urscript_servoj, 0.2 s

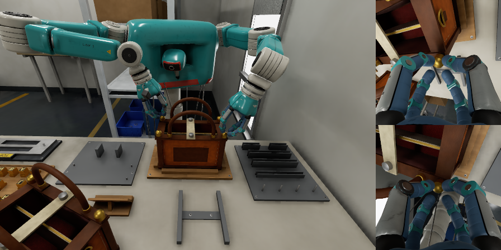R joints 78 70 -77 130 87 -60 -136, 377 -169 1007, 13 33 -93, -81 -50 -29, 19, tips 0 -16 123, 16 0 123, 0 16 123, -16 0 123. L joints 92 17 -83 43 -61 77 135, 556 0 1007, -14 -33 -93, -11 94 -32, 19, tips 0 16 123, 16 0 123, 0 -16 123, -16 0 123. Torso joints 492. Base. Camera 928 -299 1306, -78 34 -53, 39 92 3
servoj([1.3625, 1.2169, -1.3436, 2.2656, 1.5127, -1.0395, -2.3724]) # right
rq_move(217) # right
set_thumb([0.000, -0.016, 0.123]) # right
set_index([0.016, 0.000, 0.123]) # right
set_middle([0.000, 0.016, 0.123]) # right
set_ring([-0.016, 0.000, 0.123]) # right
servoj([1.6081, 0.3042, -1.4484, 0.7523, -1.0695, 1.3488, 2.3523]) # left
rq_move(217) # left
set_thumb([0.000, 0.016, 0.123]) # left
set_index([0.016, 0.000, 0.123]) # left
set_middle([0.000, -0.016, 0.123]) # left
set_ring([-0.016, 0.000, 0.123]) # left
set_torso([0.492])
set_base([0.000, 0.000, 0.0000])

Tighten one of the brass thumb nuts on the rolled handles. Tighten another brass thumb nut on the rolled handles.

servoj([1.3880, 1.2153, -1.3773, 2.2635, 1.5089, -1.0202, -2.7226]) # right
rq_move(231) # right
set_thumb([0.000, -0.012, 0.123]) # right
set_index([0.011, 0.000, 0.123]) # right
set_middle([0.000, 0.012, 0.123]) # right
set_ring([-0.011, 0.000, 0.123]) # right
servoj([1.6314, 0.3110, -1.5216, 0.7677, -0.9991, 1.3123, 2.6983]) # left
rq_move(234) # left
set_thumb([0.000, 0.012, 0.123]) # left
set_index([0.011, 0.000, 0.123]) # left
set_middle([0.000, -0.011, 0.123]) # left
set_ring([-0.012, 0.000, 0.123]) # left
set_torso([0.491])
set_base([0.000, 0.000, -0.0004])
